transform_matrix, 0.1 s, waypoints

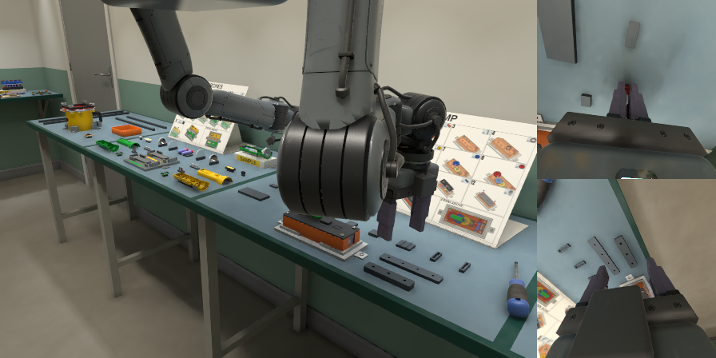R 270 -239 921, 0 1 -100, -95 31 0, 70. L 494 212 823, 0 0 -100, 100 3 0, 9. Base. Camera -362 -514 1245, 67 66 -34, 70 -71 0
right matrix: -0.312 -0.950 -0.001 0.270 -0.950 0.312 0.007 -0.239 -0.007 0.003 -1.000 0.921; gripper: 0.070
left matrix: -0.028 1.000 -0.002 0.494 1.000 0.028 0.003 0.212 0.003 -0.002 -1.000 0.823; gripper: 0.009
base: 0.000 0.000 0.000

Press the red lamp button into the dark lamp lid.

left matrix: -0.028 1.000 0.000 0.494 1.000 0.028 0.002 0.212 0.002 0.000 -1.000 0.824; gripper: 0.000
